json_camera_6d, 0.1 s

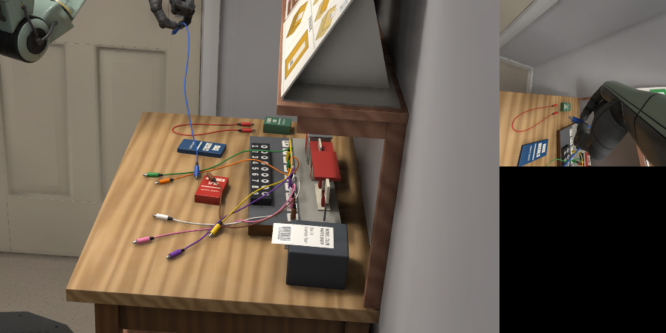R -171 -338 2047, 30 95 0, 76 -24 61, 0, tips 23 42 129, 25 65 131, 8 54 76, -14 51 68. Camera 866, 5 -90 -44
{"arm": {"position": [-0.171, -0.338, 2.047], "rotation": [-0.579, 0.181, 0.795, 0.756, -0.244, 0.607], "gripper": 0.000, "thumb": [0.023, 0.042, 0.129], "index": [0.025, 0.065, 0.131], "middle": [0.008, 0.054, 0.076], "ring": [-0.014, 0.051, 0.068]}}

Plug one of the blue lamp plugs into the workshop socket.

{"arm": {"position": [-0.165, -0.342, 2.068], "rotation": [-0.590, 0.182, 0.787, 0.744, -0.256, 0.617], "gripper": 0.000, "thumb": [0.022, 0.049, 0.126], "index": [0.026, 0.057, 0.126], "middle": [0.008, 0.054, 0.076], "ring": [-0.014, 0.051, 0.068]}}
